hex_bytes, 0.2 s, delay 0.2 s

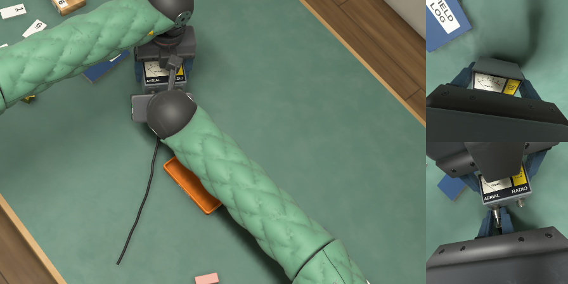R 37 1153 643, -13 80 58, 99 4 16, 17. L 51 1155 708, 1 100 -7, 99 0 16, 85. Camera 1184, 12 89 43, 99 -13 0

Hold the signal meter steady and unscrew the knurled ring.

7FC7FC8004BF7FE5B3FFF80080080080080080051D
